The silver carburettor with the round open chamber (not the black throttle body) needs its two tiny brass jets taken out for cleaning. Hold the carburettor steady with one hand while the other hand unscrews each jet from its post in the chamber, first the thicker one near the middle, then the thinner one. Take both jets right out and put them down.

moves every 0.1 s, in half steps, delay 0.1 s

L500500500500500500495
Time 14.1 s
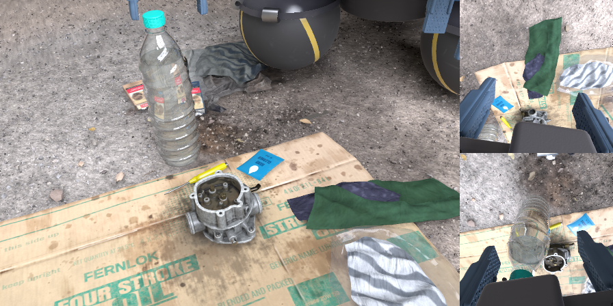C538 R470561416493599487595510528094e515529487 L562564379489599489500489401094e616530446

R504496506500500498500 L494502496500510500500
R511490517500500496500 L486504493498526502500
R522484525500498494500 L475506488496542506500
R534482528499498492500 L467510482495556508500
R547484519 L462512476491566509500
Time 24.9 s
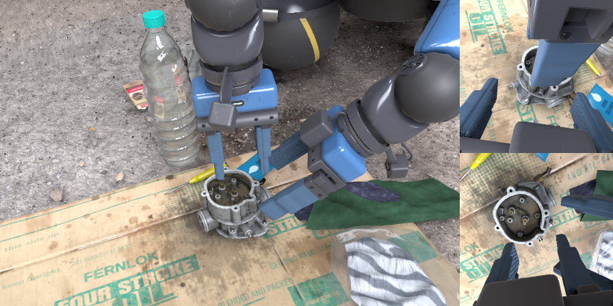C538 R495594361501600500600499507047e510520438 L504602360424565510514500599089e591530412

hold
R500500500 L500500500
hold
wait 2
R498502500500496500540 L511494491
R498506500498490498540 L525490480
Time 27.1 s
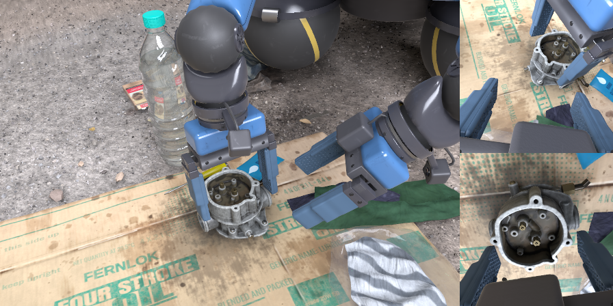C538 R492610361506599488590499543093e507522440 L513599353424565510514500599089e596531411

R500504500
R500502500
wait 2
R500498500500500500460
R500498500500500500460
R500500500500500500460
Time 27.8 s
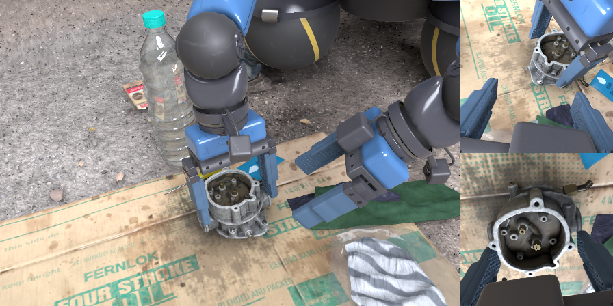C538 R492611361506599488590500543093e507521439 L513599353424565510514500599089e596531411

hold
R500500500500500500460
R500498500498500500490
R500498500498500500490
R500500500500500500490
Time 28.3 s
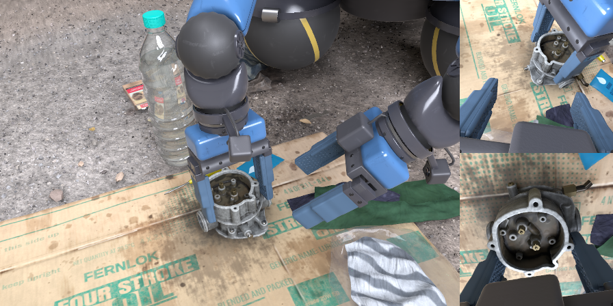C538 R492611361506599488590500543078e507521439 L513599353424565510514500599089e596531411

hold
hold
hold
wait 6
R504488500498496500500
R508478499498488500500
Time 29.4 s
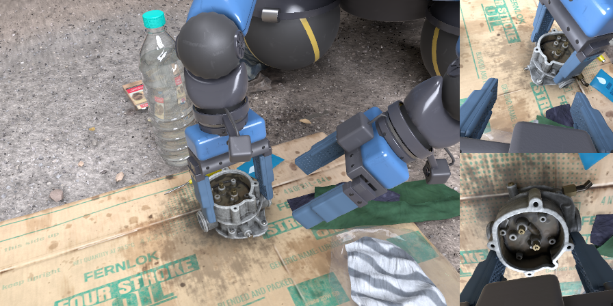C538 R493611361506599488590499543078e507522440 L513599353424565510514500599089e596531411

R508478495500478500500
R510486495500470502500
R510488497500466502500
R510490497500466500500
R508494495500470500500
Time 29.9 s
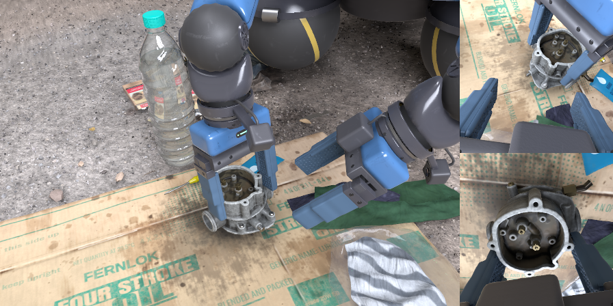C538 R495609361508599489579500562078e508522440 L513599353424565510514500599089e596531411

R508500497502474500500
R506508498502484500500
R504514498500494500500
R502508500
R500502500500500502515
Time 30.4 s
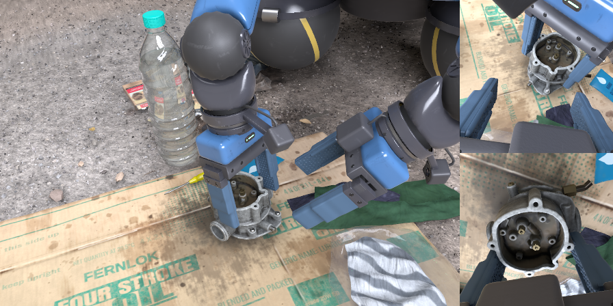C538 R497611360511599491565500576078e507518436 L513599353424565510514500599089e596531411

R500500500
hold
R500500500500500500500
hold
hold
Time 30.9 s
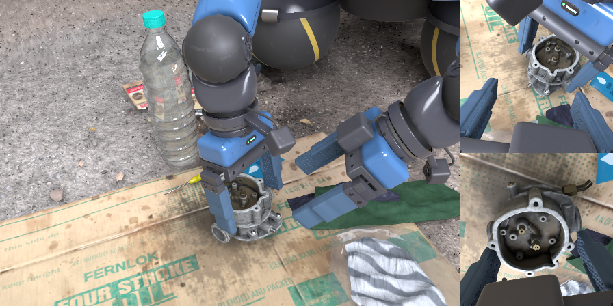C538 R497611360511599491565500576093e507517435 L513599353424565510514500599089e596531411

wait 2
R500476500
R500452500500502500500
R500450500500512500500
R500462500502522498500
R500478502504530496500
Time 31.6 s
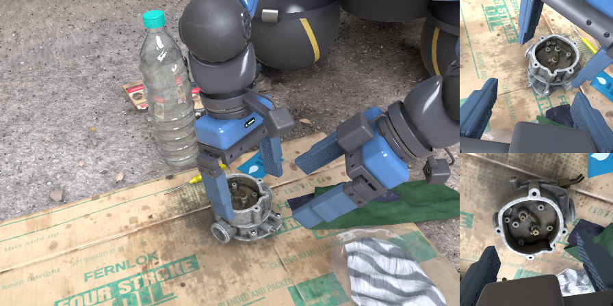C538 R497604360510599490568500573093e508522440 L513599353424565510514500599089e596531411

R500488502506534496460
R500492500506536498460
R498492500504536498460
R496494502504536500500
R496494502508536501460 L498500500
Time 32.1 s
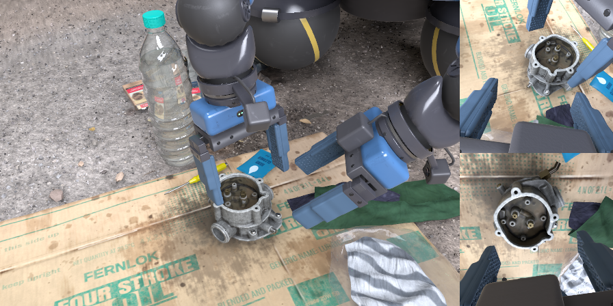C538 R497600360510599491587495548088e508523441 L513599353424565510514500599089e596531411

R496492502510534505460 L487502509
R494492504511534507460 L473506520
R494494504509532507500 L466510526
R494496502507528508500 L462510527
R494496502506522506500 L466508524
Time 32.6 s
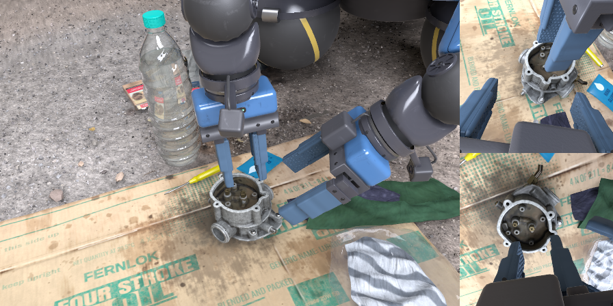C538 R496598361504600497599497517026e509521439 L508601357424565511514500599089e593531412

R496496502504516504500 L473506520
R498498500502510504500 L485502511
R500500500
R500500500500500500500
L502500500
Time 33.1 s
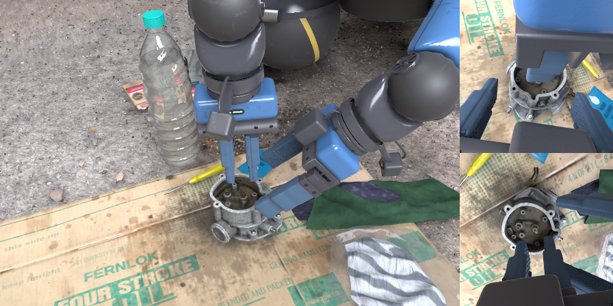C538 R495598362500600500600500504019e510520438 L502602361424565510514500599089e591530413

hold
hold
R500508500500500500494 L498518500
R500516502 L496534500
R500520502 L496534500
R500520502 L496526498
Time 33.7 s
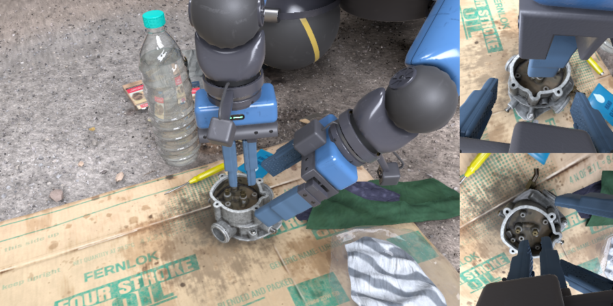C538 R495601362500600500600500504013e509520437 L502608361424564511514500599089e587527409

R498518502 L498516498
R498514502
R500506500
hold
R500500500 L500500500
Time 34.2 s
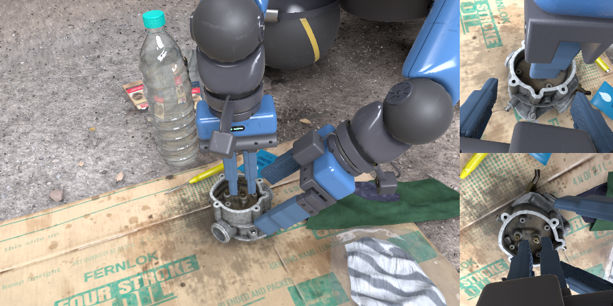C538 R494604362500600500600500504013e509519436 L502610361424565510514500599089e586525406

L500500500500500500460
L498500500500500500460
L498498500500500500460
L500498500
hold
L500500500500500500460
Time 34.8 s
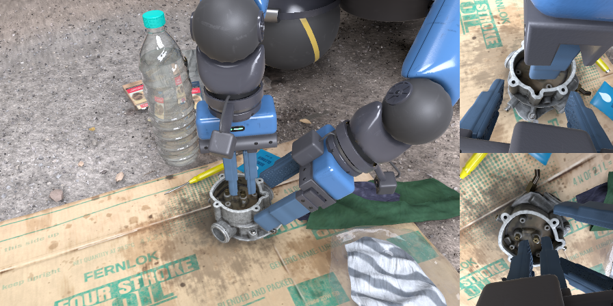C538 R494604362500600500600500504013e509519436 L501610361424565510514500599068e585525406

L500500500500500500490
L500500500500500500490
L500500500500500500490
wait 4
R500506500
R502512500
R502514500
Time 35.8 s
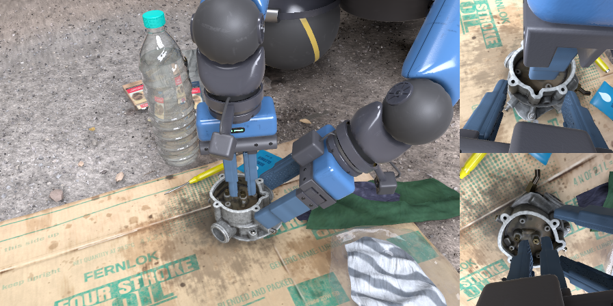C538 R494605362500600500600500504013e509518436 L501610361424565511514500599066e585525406

R500512498
R500510500
R500510500
hold
hold
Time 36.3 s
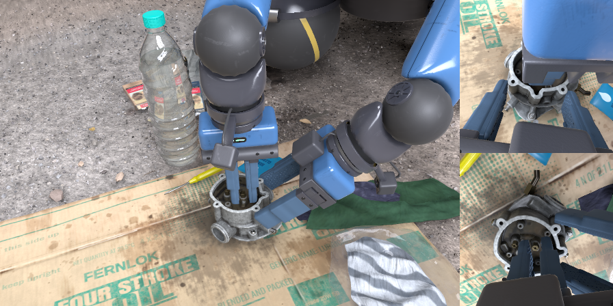C538 R495608362500600500600500504013e509516433 L501610361424565511514500599066e585525406

R500500500
R500500500500500500487
hold
hold
hold
hold
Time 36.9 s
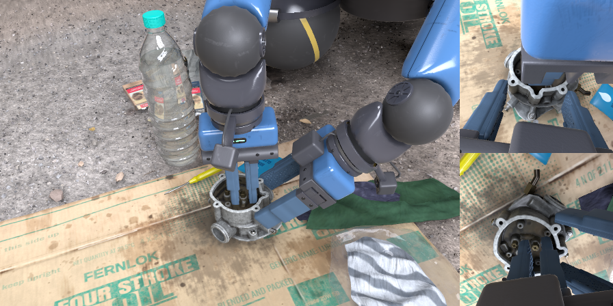C538 R495608362500600500600500504013e509516433 L501610361424564511514500599066e585525406

hold
hold
R500500500
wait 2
R502500500500454500500
R504500502500408500500
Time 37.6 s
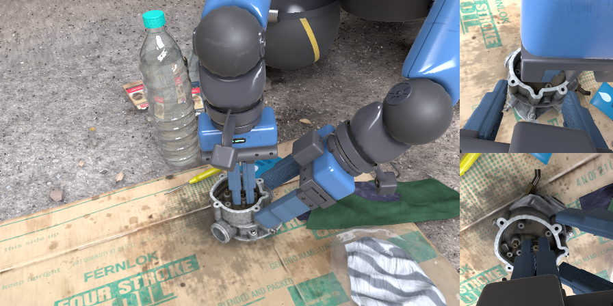C538 R494608362500600500600500504007e509516433 L501610361424564511514500599066e585525406

R504500502500390500500
R502500502500390498500
R502500502500390498500
R500500502500392500500
R500500502500390500500
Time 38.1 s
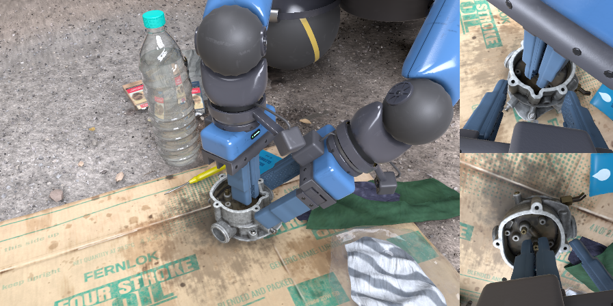C538 R495608362500600500555500584006e509517434 L501610361424564510514500599066e585525406

R500500502500388500500
R498500502500390500500
R498500502498392500500
R498500500498390500500
R498500500500390500500
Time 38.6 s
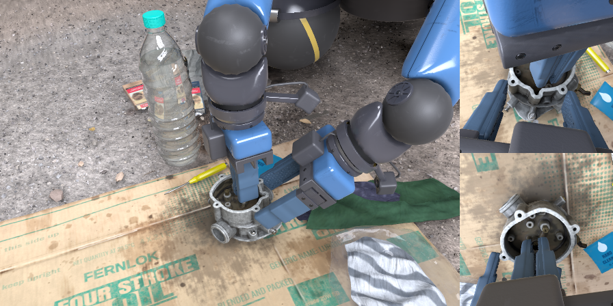C538 R495608364500600500447500585006e509519436 L501610361424564510514500599066e585525406

R496500500500390500500
R496500498498390500500
R498500498498392500500
R498500496498400500510
R500500496500438500504
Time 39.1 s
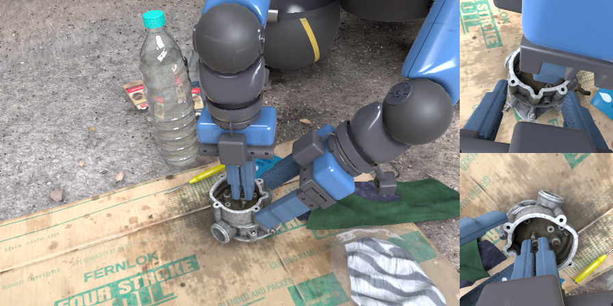C538 R494608364500600500400500498006e509519436 L501610361424564510514500599066e585525406

R500500496500486500500
R502500498498542500500
R502500498498586500500
R502500498500606500500
R502500498500610500500
